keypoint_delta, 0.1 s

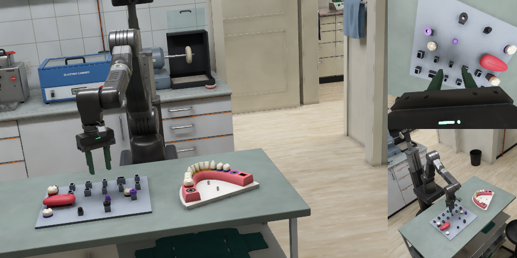R -349 587 1536, 1 100 0, -85 0 -53, 45. Base. Camera 1567, -3 30 95, 100 8 0

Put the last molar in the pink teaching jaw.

R458500497489500515513500486 B500500500
